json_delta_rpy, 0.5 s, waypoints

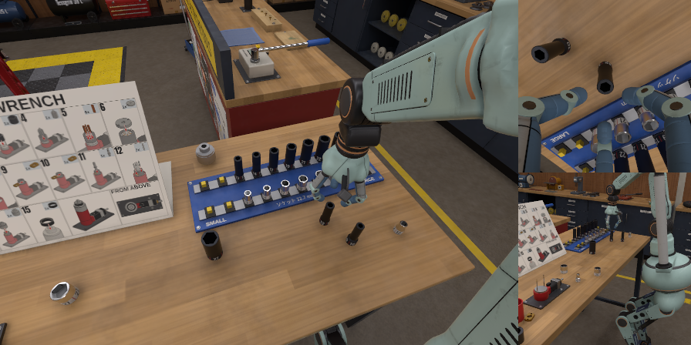R 323 -90 93, 1 -1 -100, 90 45 0, 44, tips 0 -30 146, 26 15 146, -26 15 146. Base. Camera 52 185 565, 62 -21 -75, -32 -95 0

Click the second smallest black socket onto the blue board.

{"arm": {"position": {"x": -11.1, "y": 9.3, "z": 1.3}, "rotation": {"roll": 0.2, "pitch": 0.2, "yaw": -0.1}, "thumb": {"thumb_x": 0.0, "thumb_y": 0.2, "thumb_z": 0.0}, "index": {"index_x": -0.2, "index_y": -0.1, "index_z": -0.3}, "middle": {"middle_x": 0.6, "middle_y": -0.3, "middle_z": -0.3}}, "base": {"forward": 0.0, "left": 0.2, "turn_left": 0.0}}
